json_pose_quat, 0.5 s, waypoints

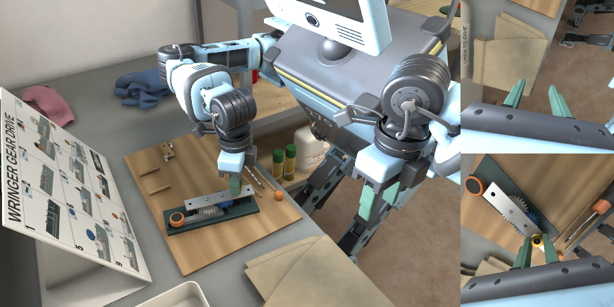R 445 17 882, 0 0 -100, -73 -68 0, 23. L 364 311 1027, 0 0 -100, -100 0 0, 48. Base. Camera 766 516 1466, -41 -66 -64, -83 56 -4
{"right": {"position": [0.445, 0.017, 0.882], "rotation": [0.002, 0.917, -0.398, 0.000], "gripper": 0.023}, "left": {"position": [0.364, 0.311, 1.027], "rotation": [0.002, 0.708, -0.706, 0.001], "gripper": 0.048}, "base": [0.000, 0.000, 0.000]}

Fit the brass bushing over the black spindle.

{"right": {"position": [0.444, 0.017, 0.871], "rotation": [0.001, 0.917, -0.398, 0.001], "gripper": 0.017}, "left": {"position": [0.364, 0.310, 1.027]}}
